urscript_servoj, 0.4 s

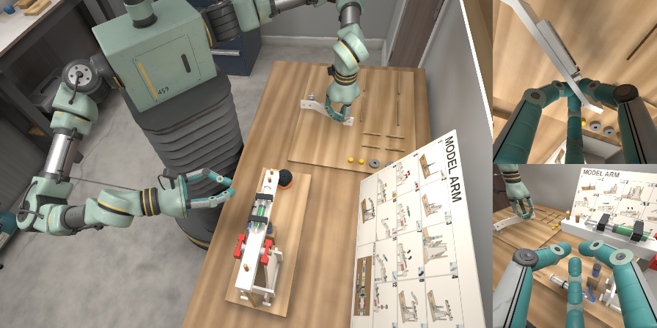R joints 56 46 -49 113 -89 45 -100, 522 -50 236, 27 94 -22, 80 -35 -49, 12, tips 0 -14 147, 12 7 147, -12 7 146. L joints 113 74 -120 117 -117 96 115, 398 399 86, 0 1 -100, -22 98 1, 3, tips 0 14 146, 5 -5 145, -7 -5 144. Torso joints 360. Base. Camera 874 -119 799, -56 20 -81, 50 85 -13
servoj([0.9766, 0.8064, -0.8593, 1.9742, -1.5522, 0.7822, -1.7461]) # right
rq_move(233) # right
set_thumb([0.000, -0.014, 0.147]) # right
set_index([0.012, 0.007, 0.147]) # right
set_middle([-0.012, 0.007, 0.146]) # right
servoj([1.9748, 1.2929, -2.0935, 2.0417, -2.0473, 1.6790, 2.0008]) # left
rq_move(249) # left
set_thumb([0.000, 0.014, 0.146]) # left
set_index([0.005, -0.005, 0.145]) # left
set_middle([-0.007, -0.005, 0.144]) # left
set_torso([0.360])
set_base([0.000, 0.000, 0.0000])

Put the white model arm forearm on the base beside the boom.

servoj([0.9662, 0.8033, -0.8487, 1.9422, -1.5181, 0.7955, -1.7962]) # right
set_thumb([0.000, -0.014, 0.146]) # right
set_index([0.013, 0.007, 0.147]) # right
servoj([1.9664, 1.2665, -2.0905, 2.0279, -2.0391, 1.6763, 2.0127]) # left
rq_move(255) # left
set_thumb([0.000, 0.001, 0.139]) # left
set_index([-0.009, 0.005, 0.135]) # left
set_middle([0.005, 0.003, 0.136]) # left
set_base([-0.023, 0.023, 0.0002])
